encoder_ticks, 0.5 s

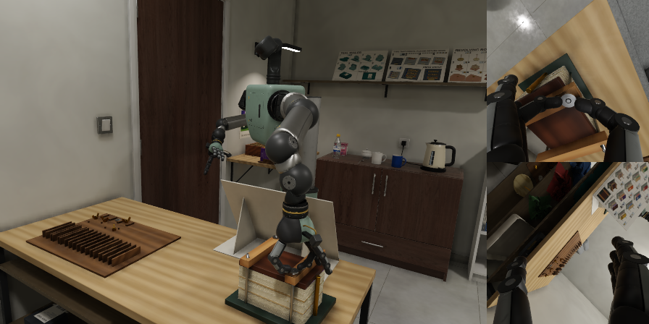R joints 113 128 -138 142 -48 13 3, 279 -221 201, 34 76 -56, -31 65 69, 126, tips 0 -76 145, 23 74 147, 0 74 147, -23 74 147. L joints 97 73 -132 31 -74 29 -128, 326 814 162, -5 1 -100, 100 1 -5, 16, tips 0 18 129, 23 -82 144, 0 -15 131, -23 -82 144. Torso joints 815. Base. Camera 707 1493 592, -32 -92 -21, -95 32 4
3337,3502,475,3663,1503,2198,2078,126,0,-76,145,23,74,147,0,74,147,-23,74,147,3148,2878,546,2405,1212,2374,593,16,0,18,129,23,-82,144,0,-15,131,-23,-82,144,815,0,0,2048

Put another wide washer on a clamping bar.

3337,3503,475,3663,1502,2199,2078,126,0,-76,145,23,74,146,0,74,147,-23,74,147,3133,2876,548,2406,1223,2381,602,18,0,19,129,23,-81,144,0,-16,131,-23,-82,144,815,0,0,2048
